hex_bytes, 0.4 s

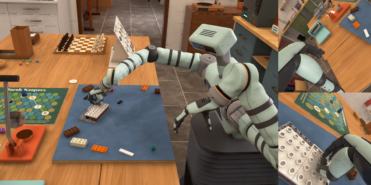R -198 727 1129, 0 100 0, -92 0 39, 0, tips 15 33 88, 15 48 92, 6 37 63. L 174 472 621, 0 100 0, 100 0 4, 81, tips 13 10 103, 18 -89 104, 3 -90 105. Base. Camera 775, 2 50 87, 100 -3 0

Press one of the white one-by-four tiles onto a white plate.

7FE809737800800800FB17FF7F08158008008008008008008017FA802800800800000800800800800800800800800800800800800
